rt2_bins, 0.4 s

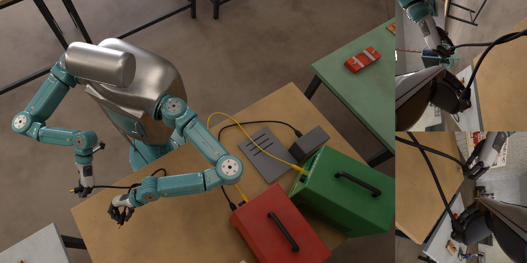R 476 24 189, 52 -33 -79, 58 81 4, 18, tips 16 29 124, 21 63 125, 4 61 125. L 491 229 188, 59 11 -80, -22 98 -2, 17, tips 16 -29 124, 21 -62 126, 4 -62 125. Base. Camera 486 575 1334, -36 -21 -91, -47 88 -1

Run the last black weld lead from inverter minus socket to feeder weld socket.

0 136 81 183 115 122 162 247 127 128 128 128 128 128 128 128 128 134 94 186 136 112 119 248 128 128 128 128 128 128 128 128 128 128 128 128
